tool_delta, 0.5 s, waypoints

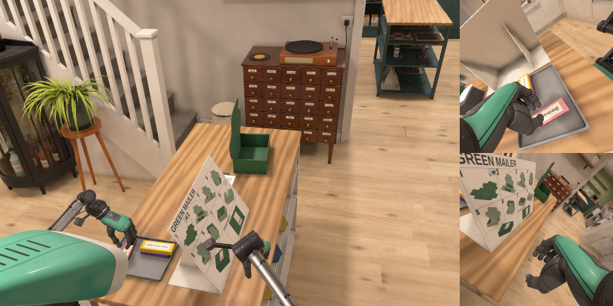R 2 885 746, -1 100 0, 18 1 98, 41, tips 15 19 124, 21 75 126, 4 74 125, -13 76 122, -27 77 110. L -458 1024 988, -1 100 -9, -99 0 14, 15, tips 15 -34 123, 21 -64 124, 4 -66 125, -12 -65 121, -28 -68 109. Base. Camera 1884, -4 55 84, 100 6 0

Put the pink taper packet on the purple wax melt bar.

R500500500500500500501t500500500i500500500m500500500r500500500l500500500 L500504509500500497528t500517501i500488501m500489501r500487501l500489500 B500500500
